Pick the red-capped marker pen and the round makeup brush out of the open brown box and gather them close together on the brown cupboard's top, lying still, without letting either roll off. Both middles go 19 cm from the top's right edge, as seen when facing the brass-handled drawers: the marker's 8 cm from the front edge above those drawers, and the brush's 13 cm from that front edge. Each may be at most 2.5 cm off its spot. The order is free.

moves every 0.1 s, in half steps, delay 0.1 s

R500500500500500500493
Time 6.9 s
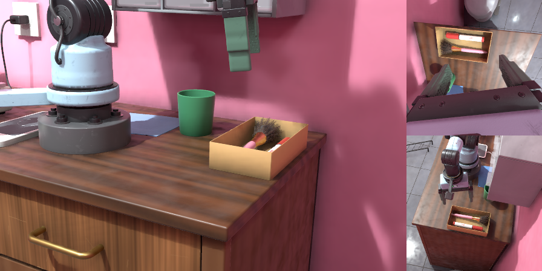C516 R516526432514599509478512403094

R503504503497492500500
R507510507494482500484
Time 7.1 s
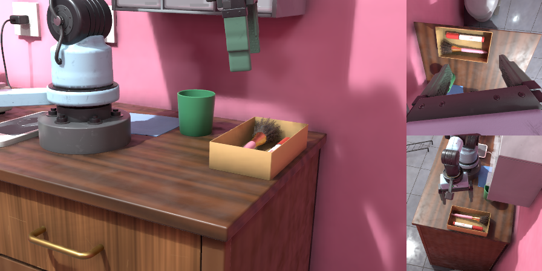C516 R517527432514599508480511403094

R511516509493472501500
R512520511493466501475
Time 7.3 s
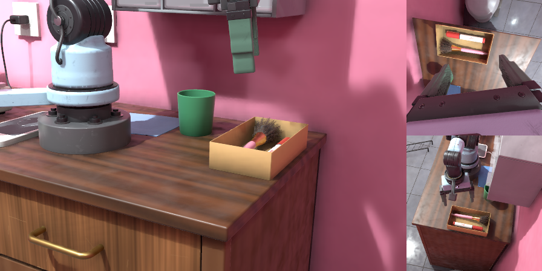C516 R518528433513599507490508401086

R512522513492462499500
R512522513492462499489
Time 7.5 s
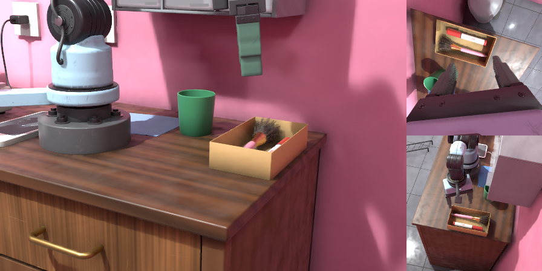C516 R519531435512599506503505400069

R513522512492464499500
R513520512492464499491
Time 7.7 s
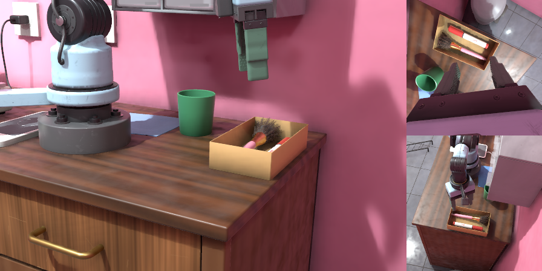C516 R520533436512599504517502401060

R513522512492464499500
R513522512490464501492
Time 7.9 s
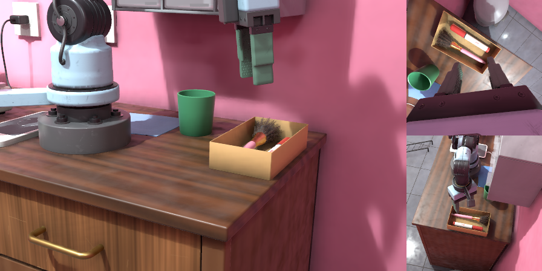C516 R522535437511599503530499404051

R512522511490462501500
R512522511492462499493
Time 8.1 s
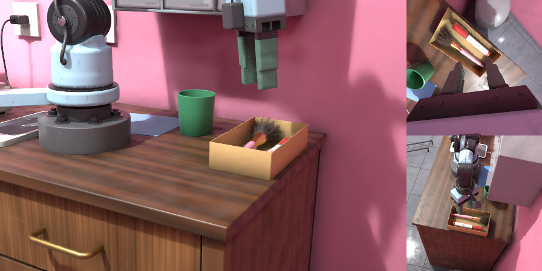C516 R523537438511599500542496410043

R512524511492464499500
R512524511492464499494
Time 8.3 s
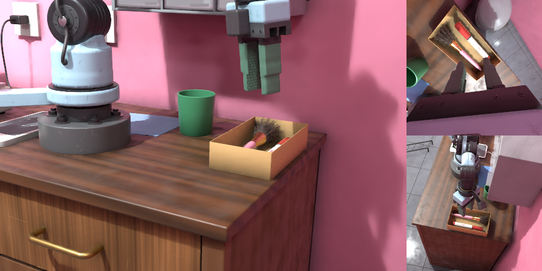C516 R524540440511599499554493416036

R512524508492464499500
R511524506492462499495
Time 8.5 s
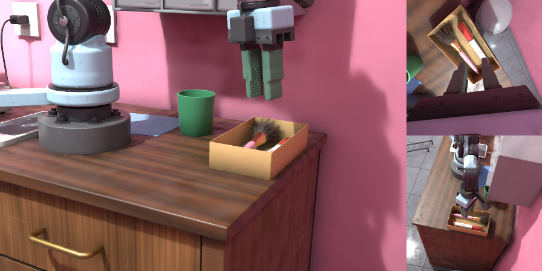C516 R525543441512599497565490425030

R511526506492464499500
R510528505492464499500
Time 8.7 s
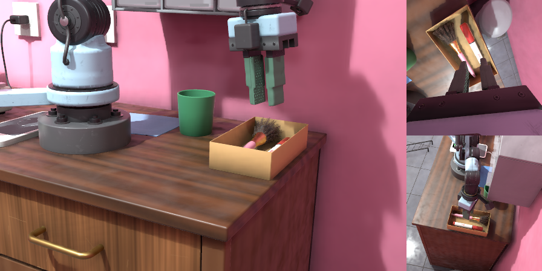C516 R527545441512599495575488434025

R508526503492466499500
R507524502492470499500
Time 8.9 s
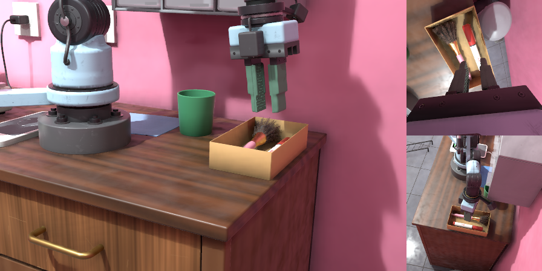C516 R528548442513599494582486445025

R504518502494480500500
R501508499
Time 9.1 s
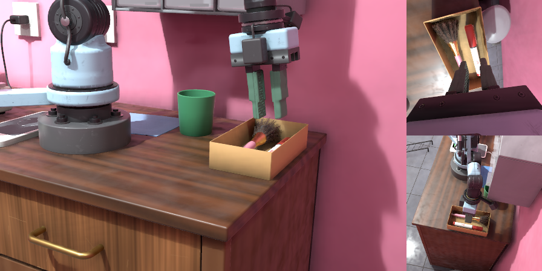C516 R528550442514599493586485452025

R499502499500496500500
hold
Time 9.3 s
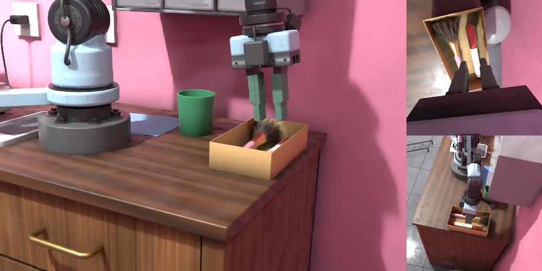C516 R528551442513599493587485453025

hold
R500502500499500499500
R501518501
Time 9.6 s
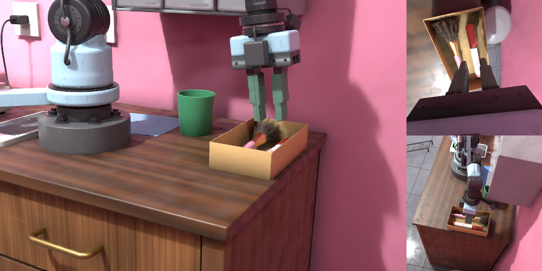C516 R528551442513599493587485453025

R504538499
R507554496
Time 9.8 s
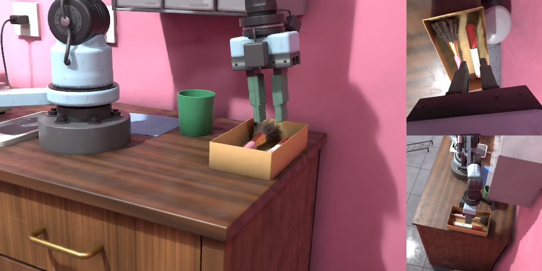C516 R528553442513599493587485453025

R509560495
R507548496
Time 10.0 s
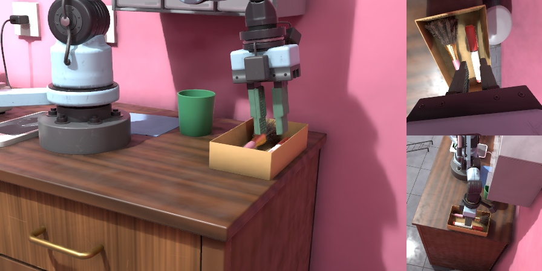C516 R529559441514599493587485453025

R504530499
hold
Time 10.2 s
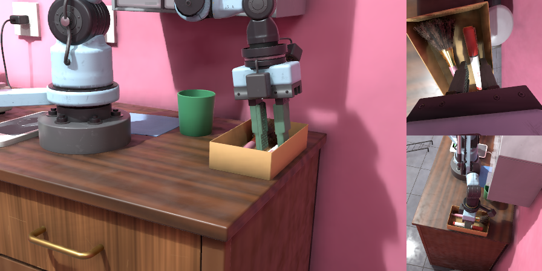C516 R530564441514599493587484453025

R500504500
hold
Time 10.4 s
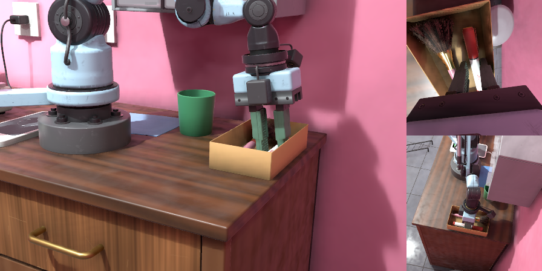C516 R530565441514599493587484453025

R500500500500500500475
hold
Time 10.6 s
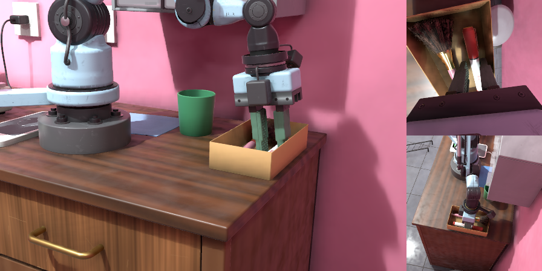C516 R530565441514599493587484453025

hold
hold
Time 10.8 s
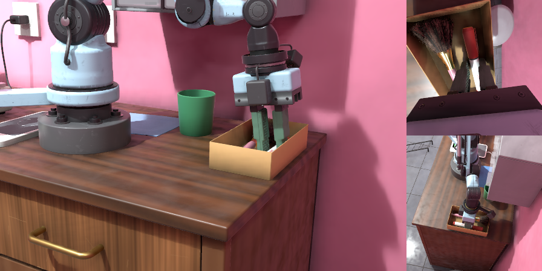C516 R530565441514599493587484453016

hold
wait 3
R500482500
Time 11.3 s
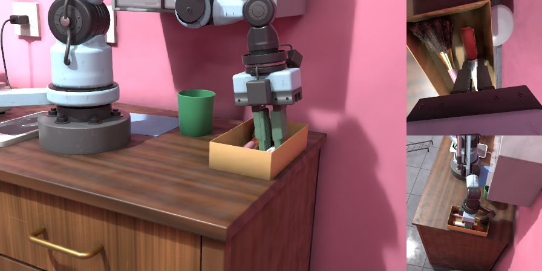C516 R530565441514599493587484453016

R500462500
R499442499
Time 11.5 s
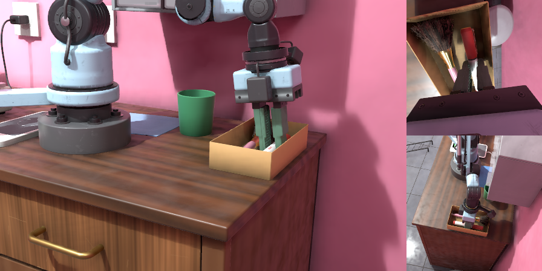C516 R530561441514599493587484453016

R496430498500504500500
R485440495501516501500
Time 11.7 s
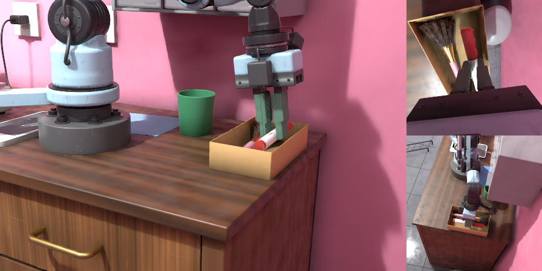C516 R530554441514599493587485452016

R475460490504526504500
R479480492504520502500
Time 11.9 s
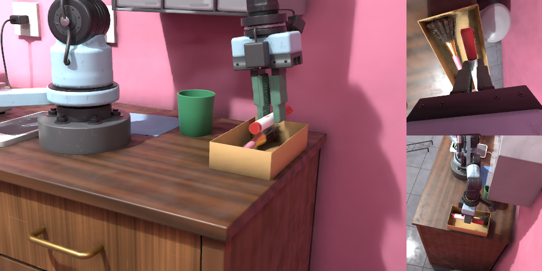C516 R527549440512599493582486445016

R492494497501510501500
R500500500500502500500
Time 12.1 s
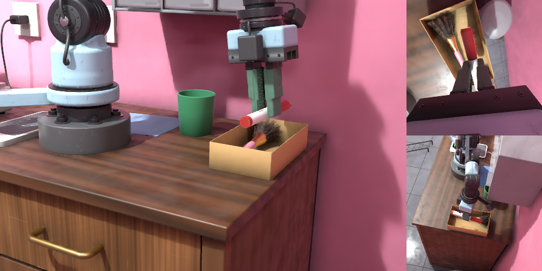C516 R526548439511599493580487441016

hold
R496500498500500500500
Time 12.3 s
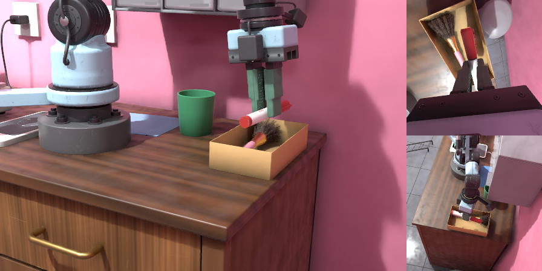C516 R526548439511599493580487441016

R483500493501504501500
R464502486501508501500
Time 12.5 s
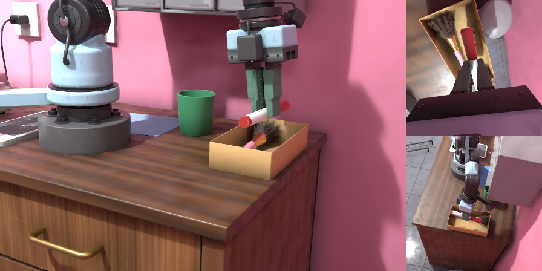C516 R525548439511599493579487440016

R440502478501514501500
R423504470503520503500
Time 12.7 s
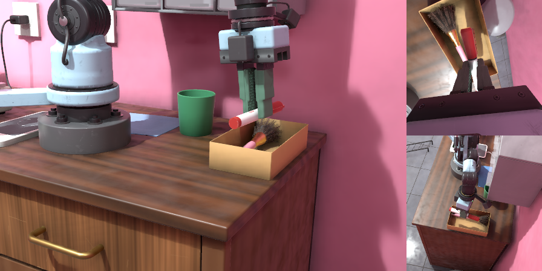C516 R519549436510599493576488436016

R410504465504522504500
R406504463504524504500
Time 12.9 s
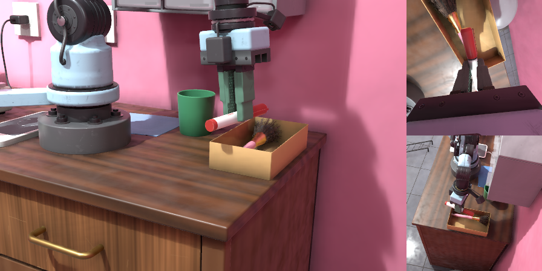C516 R510549433509599494571490430016

R403504463504524504500
R403504463504526504500
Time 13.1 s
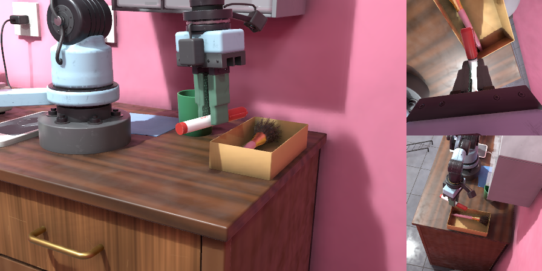C516 R500549429507600496565492424016

R403508463502526506500
R407514464502528506500
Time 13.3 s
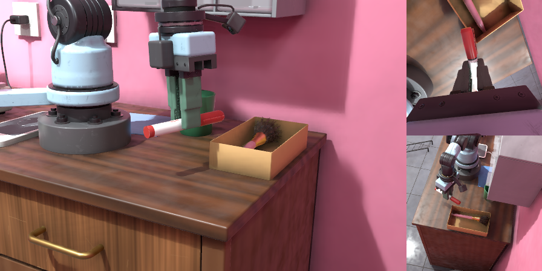C516 R490550425505600496557494418016

R420530470502530506500
R439546476505532506500
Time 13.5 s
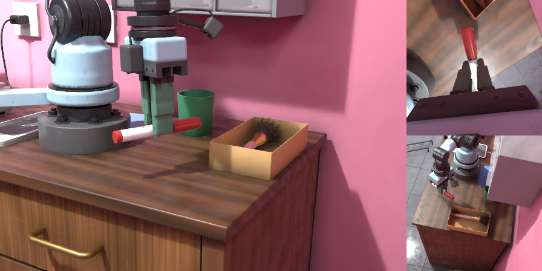C516 R481553422504600497548496412016

R461556486505530506500
R478556493504528504500
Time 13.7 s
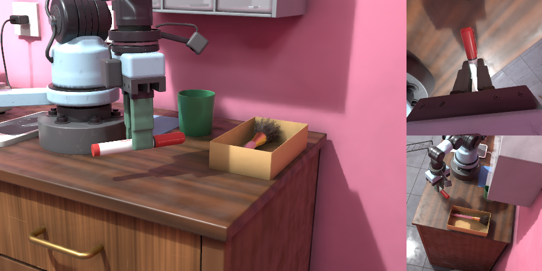C516 R477559420502600499538499408016

R492544497501518504500
R499530499501508501514
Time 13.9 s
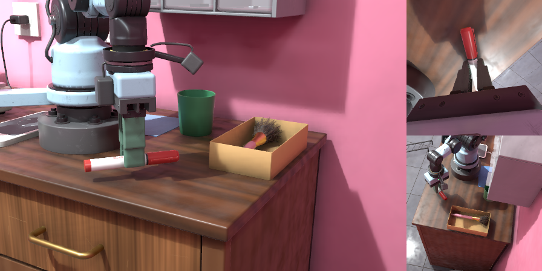C516 R476564419500600500531500405016

R500514500500502500509
R500504500500500500500
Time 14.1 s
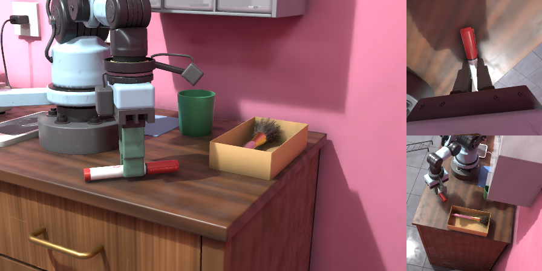C516 R476566419500600500530500405016

hold
hold
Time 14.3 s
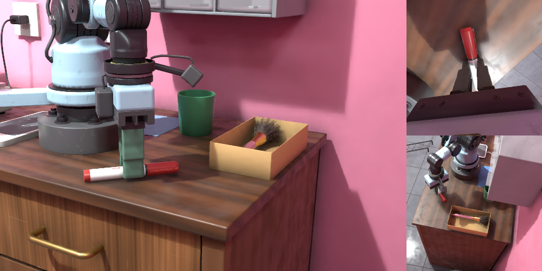C516 R476566419500600500530500405024

hold
hold
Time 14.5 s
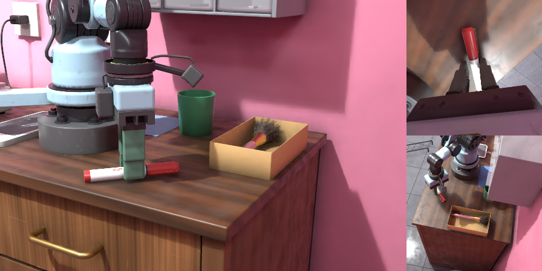C516 R476566419500600500530500405025

hold
hold
